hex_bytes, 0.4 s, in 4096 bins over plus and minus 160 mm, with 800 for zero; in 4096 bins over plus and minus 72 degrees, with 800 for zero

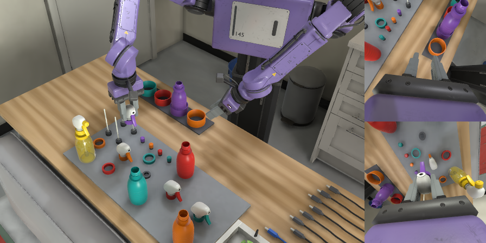R -163 747 868, 0 100 0, -84 0 -54, 28. L 110 816 961, -58 77 27, 43 0 90, 34. Base. Camera 945, 0 67 74, 100 0 0

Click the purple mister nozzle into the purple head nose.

7FB8037FF800800800FFF802801803800800800A2B8008007AA
